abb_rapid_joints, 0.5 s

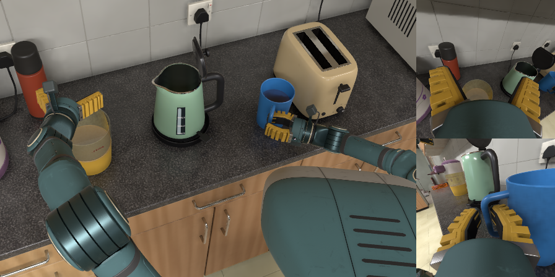R joints 44 70 44 80 44 48 47, 680 -136 89, 38 93 0, 93 -38 0, 20. L joints -7 5 -36 114 107 32 42, 586 394 351, 96 -13 -26, -14 -99 0, 87. Torso joints 103. Camera -215 230 1219, 60 -12 -79, -12 -99 7
T_ROB_R: MoveAbsJ [44.1,70.4,43.6,80.4,43.6,48.2,47.4], vmax, fine, tool0;
T_ROB_R: g_MoveTo 19.7;
T_ROB_L: MoveAbsJ [-7.0,5.2,-35.5,113.8,107.4,31.8,42.5], vmax, fine, tool0;
T_ROB_L: g_MoveTo 87.0;
Set_torso [103.5];

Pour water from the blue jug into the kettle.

T_ROB_R: MoveAbsJ [44.1,70.3,43.6,80.6,43.7,48.1,47.4], vmax, fine, tool0;
T_ROB_R: g_MoveTo 0.0;
